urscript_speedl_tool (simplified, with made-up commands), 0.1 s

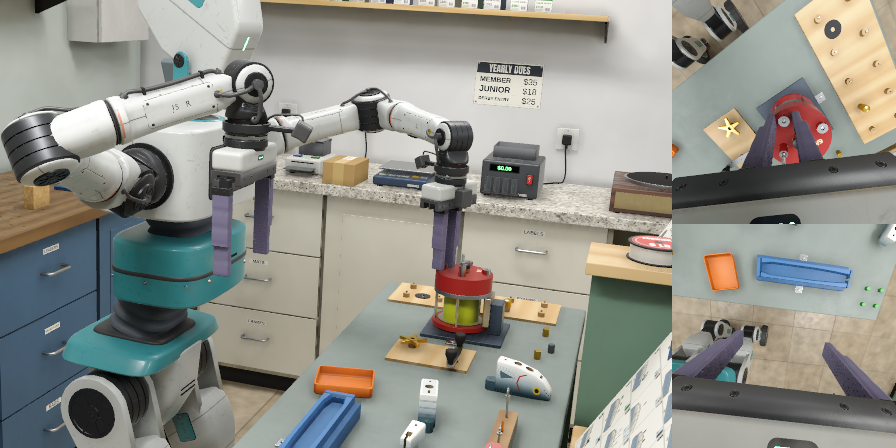R -119 383 1358, 0 100 0, -33 0 -94, 128. L 247 513 1852, 0 100 0, 68 0 73, 26. Base. Camera 654, 1 23 97, 100 -5 0

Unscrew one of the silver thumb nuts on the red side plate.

right: speedl(in_tool([0.000, 0.000, 0.000, 0.00, 0.00, 0.00]), a=5)
right: rq_move(0)
left: speedl(in_tool([0.001, 0.006, -0.004, 0.06, -0.01, 2.19]), a=5)
left: rq_move(202)
set_base([0.000, 0.000, 0.00])
